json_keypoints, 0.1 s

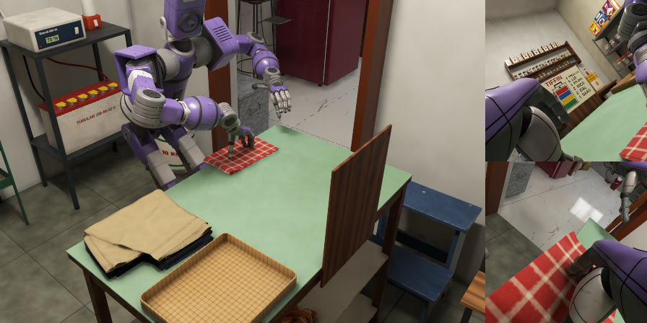R 399 -15 820, 1 -3 -100, -13 99 -3, 96, tips 15 -10 124, 21 100 126, 4 106 126, -12 105 121. L 439 198 912, 56 -42 -71, -56 44 -70, 48, tips 15 -15 125, 21 -79 125, 4 -79 125, -13 -79 121. Base. Camera 1447 -1167 1766, -56 63 -54, 75 66 -2
{"right": {"points": [397.7, -11.6, 939.8, 406.5, -72.9, 821.8, 390.9, 42.0, 817.9], "thumb": [15.1, -9.8, 123.7], "index": [20.7, 100.2, 125.9], "middle": [4.3, 105.6, 125.5], "ring": [-12.3, 105.3, 121.3]}, "left": {"points": [371.5, 249.1, 997.2, 419.9, 213.1, 888.0, 458.2, 183.3, 936.2], "thumb": [14.9, -15.1, 124.6], "index": [20.8, -78.5, 125.1], "middle": [4.0, -78.6, 125.3], "ring": [-12.7, -78.5, 121.5]}, "base": [0.0, 0.0, 0.000]}

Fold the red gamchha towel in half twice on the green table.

{"right": {"points": [397.0, -12.2, 955.8, 404.8, -70.0, 837.7, 391.1, 37.9, 834.1], "thumb": [15.0, -5.2, 124.9], "index": [20.9, 99.4, 125.7], "middle": [4.1, 101.4, 125.6], "ring": [-12.4, 101.1, 121.3]}, "left": {"points": [371.5, 249.1, 997.3, 419.9, 213.1, 888.1, 458.2, 183.4, 936.2], "thumb": [15.0, -15.1, 124.7], "ring": [-12.6, -78.6, 121.5]}}
